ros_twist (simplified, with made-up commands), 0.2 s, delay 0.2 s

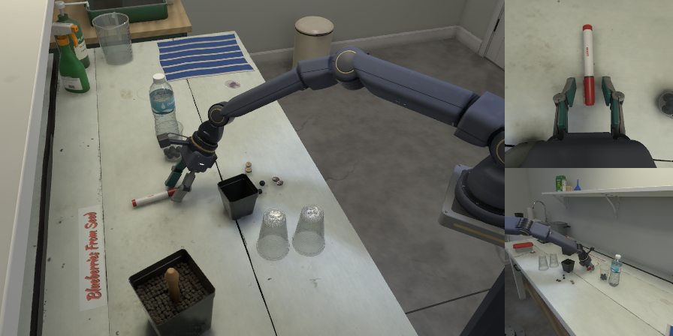R 757 127 19, 36 45 -82, 78 -63 0, 45. Camera 231 700 771, 35 -65 -67, -88 -48 0

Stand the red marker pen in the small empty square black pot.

twist: {linear: {x: 0.000, y: 0.000, z: 0.000}, angular: {x: 0.00, y: 0.00, z: 0.00}}
gripper: {position: 0.000}
